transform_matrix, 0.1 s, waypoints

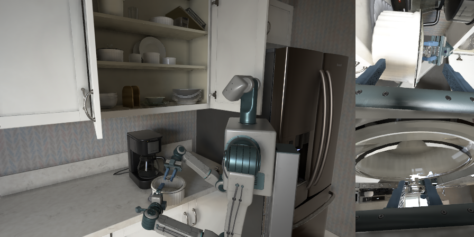R 489 -124 137, 10 82 -56, -99 12 0, 35. L 480 -8 97, 10 -100 0, 0 0 100, 110. Camera 86 943 712, 30 -94 -17, -95 -30 -1
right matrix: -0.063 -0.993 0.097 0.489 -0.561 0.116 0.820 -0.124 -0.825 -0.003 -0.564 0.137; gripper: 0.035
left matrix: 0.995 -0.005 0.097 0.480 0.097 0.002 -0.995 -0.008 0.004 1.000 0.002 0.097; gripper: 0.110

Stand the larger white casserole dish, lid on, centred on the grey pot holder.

right matrix: -0.183 -0.948 0.262 0.489 -0.542 0.319 0.778 -0.124 -0.821 0.000 -0.572 0.134; gripper: 0.000
left matrix: 0.995 0.001 0.101 0.481 0.101 -0.001 -0.995 -0.007 0.000 1.000 -0.001 0.097
